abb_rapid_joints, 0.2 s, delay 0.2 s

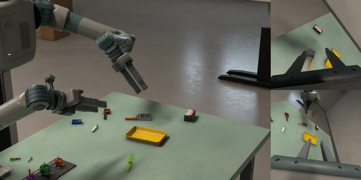R joints 38 36 -13 93 -86 75 97, 696 -210 196, 34 86 -39, 83 -7 56, 40. L joints 63 34 -66 120 -146 100 -54, 670 159 134, 63 6 -77, 67 -56 50, 78. Torso joints 688. Camera 1555 -1459 857, -46 81 -37, 87 49 -1
T_ROB_R: MoveAbsJ [37.6,36.1,-13.4,93.2,-85.5,74.5,97.0], vmax, fine, tool0;
T_ROB_R: g_MoveTo 39.7;
T_ROB_L: MoveAbsJ [62.7,34.0,-65.9,119.6,-146.1,99.6,-54.0], vmax, fine, tool0;
T_ROB_L: g_MoveTo 78.5;
Set_torso [687.7];

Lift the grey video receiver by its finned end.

T_ROB_R: MoveAbsJ [39.8,35.4,-15.4,89.4,-83.7,76.3,115.2], vmax, fine, tool0;
T_ROB_L: MoveAbsJ [69.3,29.9,-76.6,111.6,-140.5,98.9,-67.0], vmax, fine, tool0;
